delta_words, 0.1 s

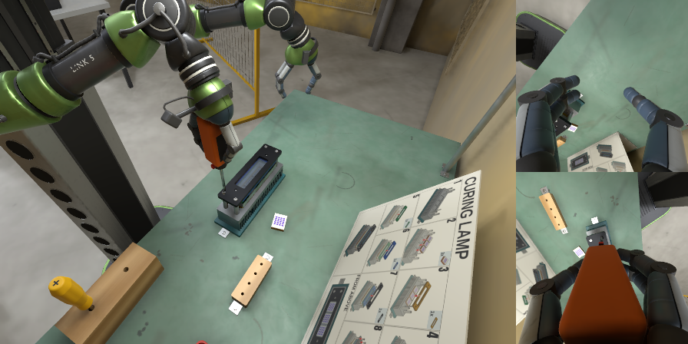R -77 363 387, 1 100 2, -73 0 68, 36, tips 0 -26 144, 12 27 146, -12 27 146. L 118 431 725, -2 100 0, 98 2 18, 63, tips 0 41 145, 12 -39 146, -12 -39 146. Base. Camera 622, 0 74 67, 100 -1 0

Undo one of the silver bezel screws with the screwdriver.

R left 1 down 5 tipleft 1 close 15t500523492i500482495m500482495 L right 0 tipaway 0 open 1t500500500i500500500m500500500 B500500500
